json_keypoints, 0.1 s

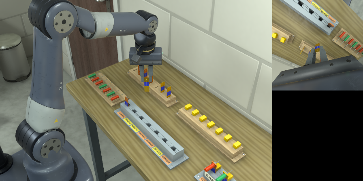R 494 28 124, 0 0 -100, -72 70 0, 17. Base. Camera -112 -703 827, 47 62 -62, 77 -63 -4
{"arm": {"points": [493.7, 27.9, 243.7, 507.4, 15.4, 123.7, 481.1, 40.9, 123.7]}, "base": [0.0, 0.0, 0.000]}

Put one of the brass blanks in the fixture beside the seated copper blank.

{"arm": {"points": [472.0, 19.2, 244.3, 478.5, 11.3, 124.3, 466.6, 27.4, 124.3]}, "base": [0.0, 0.1, 0.000]}
